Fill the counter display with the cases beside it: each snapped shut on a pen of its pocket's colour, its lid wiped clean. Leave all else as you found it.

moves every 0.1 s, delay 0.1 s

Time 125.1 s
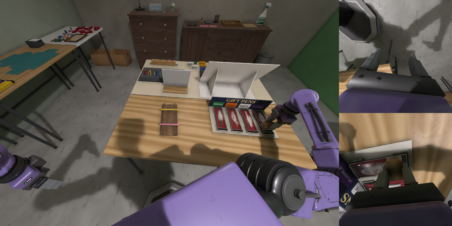C551 R643643348500600499491499400037e621596268 L388622269500600501411500545075e372576187 E476552

R507505574
R507504557
R504504516
R500504473
R496504439
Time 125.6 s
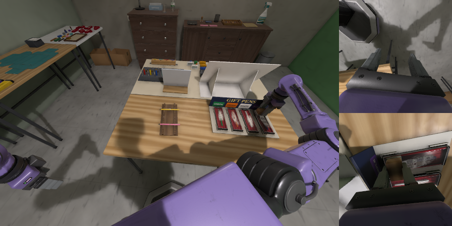C551 R645642366500600500492500400037e620586287 L388621268500600500411500546075e372576186 E476552

R496503424e501538426
R496503424e496530428
R497503441e494520445
R499503483e498505485
R503503526e502493526
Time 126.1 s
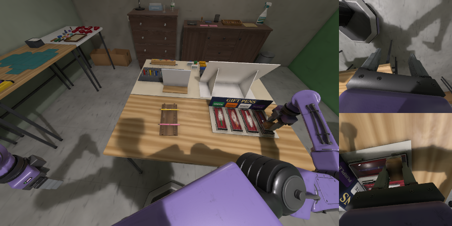C551 R643642339500600500491500400037e620600261 L388621269500600500411500545075e371576187 E476552

R506504560
R507504574
R507505574
R501502564
R482497543501501499500
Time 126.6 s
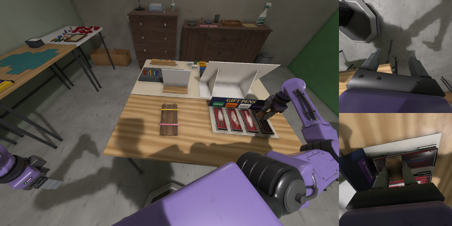C551 R644643363499600499492499400037e621591281 L388622269500600501411500545075e372576187 E476552

R460494525
R442499512
R440503500e502511490
R456507477
R475505454
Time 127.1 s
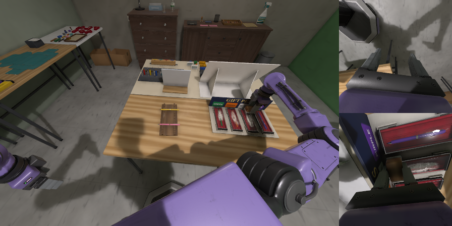C551 R626642371501600500491500400037e619585288 L388621269500600500411500546075e371576187 E476552

R489504434
R490503425
R490503425e495528430
R491503442e494518446
R495503483e498506485
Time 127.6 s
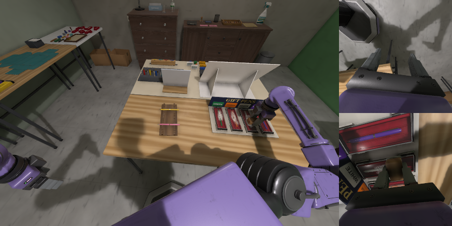C551 R622643345501600501491501400037e620599264 L388621269500600500411500546075e371576187 E476552

R500503526e503492526
R503504559e505482557
R506504574e502474569
R508504573e498467569
R507503557e495470554
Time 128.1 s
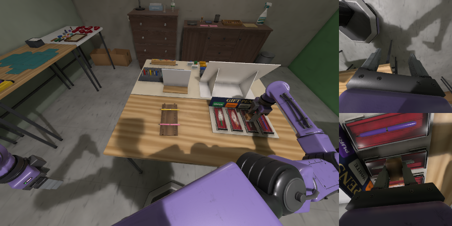C551 R622643359499600499491499400037e621596273 L388622269500600501411500546075e372576187 E476552

R504503516
R499503473
R496503439
R496503424
R495502424e495527430
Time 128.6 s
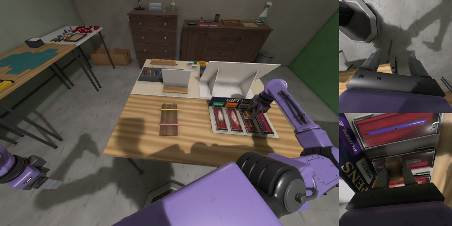C551 R621643354500600501491501400037e620597270 L388621269500600500411500546075e371576187 E476552

R496502435
R497502458
R499502479
hold
hold
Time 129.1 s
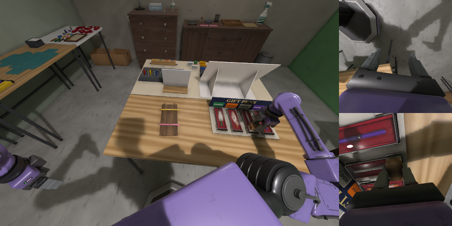C551 R620643337500600501490501400037e618602254 L388621268500600500411500546075e371576186 E476552

hold
R479497498
R458493500
R439496503e506489510
R438503508
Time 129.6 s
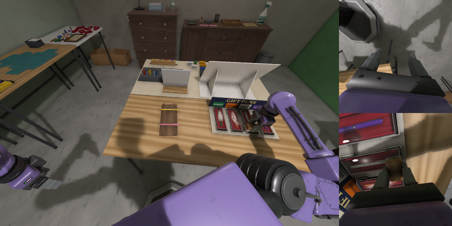C551 R612642338500600500491500400037e619601255 L388621269500600500411499545075e371576187 E476552

R458508525
R482506545
R500503563
R504503573
R504503576
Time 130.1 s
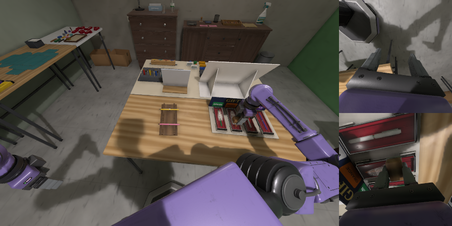C551 R600643353500600499491499400037e621595270 L388621269500600501411499546075e371576188 E476552

R503503566 L499501501
R499503528 L499501501
R494503484e502519481
R491503446
R493502427
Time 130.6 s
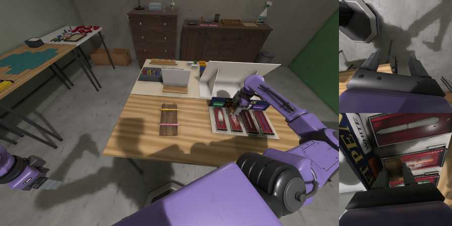C551 R600643363500600500491500400037e620590281 L388622268500600500411500545075e371576186 E476552

R496502424 L501499500
R497502435
R500502474
R503502518e500497519
R507502555
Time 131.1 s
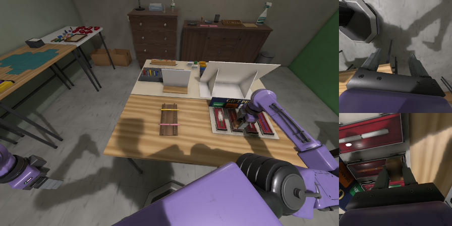C551 R599643343500600500491500400037e620598262 L388621269500600501411500545075e371576187 E476552

R507503573
R507503574
R504502567
R486497548
R463493529
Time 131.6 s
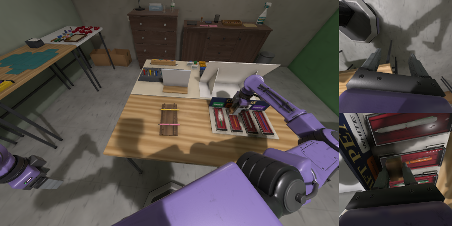C551 R600643371500600499491499400037e619586287 L388621269500600501411500546075e371576187 E476552

R444497514
R438504504
R453508481
R472505458
R487503436
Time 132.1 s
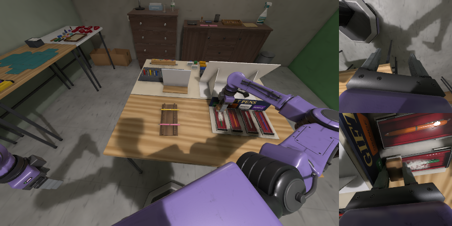C551 R580643370501600500491500400037e617579295 L388622269500600500411500546075e372576187 E476552

R493502426
R494502426
R494502436
R498502475
R503502518e498495516
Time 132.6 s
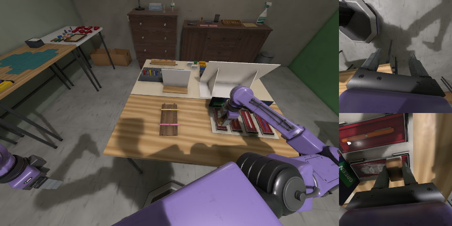C551 R577643345500600500491500400037e621594276 L388621269500600500411500546075e371576187 E476552

R507502556
R507503572
R507503574
R507503563
R505503525
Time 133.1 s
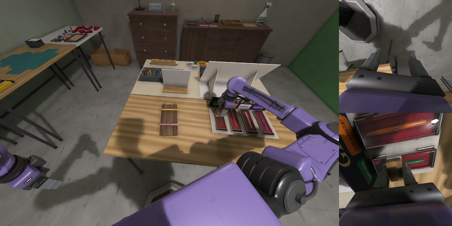C551 R579643368500600499491499400037e618583292 L388621269500600501411500546075e371576187 E476552

R500503482
R496502444
R494502426
R494502425
R494501433
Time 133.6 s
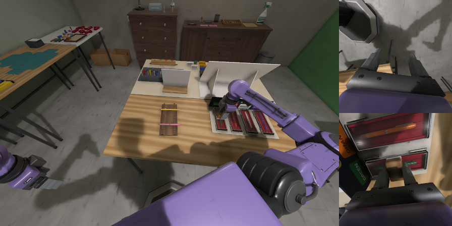C551 R578643356500600500491500400037e619589286 L388621269500600500411500546075e371576187 E476552

R496496454
R496490477
R485487501
R470487518
R454488529
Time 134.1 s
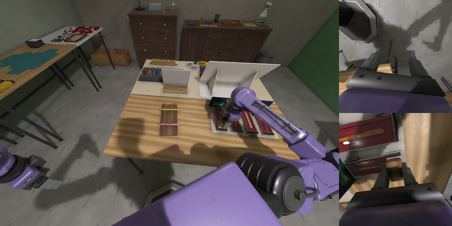C551 R574640342500600500491500400037e621595272 L388621269500600500411499546075e371576187 E476552

R447487535
R451489531
R461490525
R477494514
R489497507
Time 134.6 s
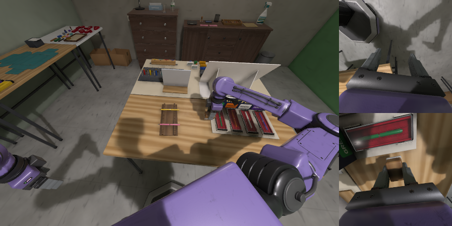C551 R555635354501600499491499400037e616578296 L388621269500600500411500546075e371576187 E476552

hold
hold
hold
R478500497500497500500
R456501493500494500500
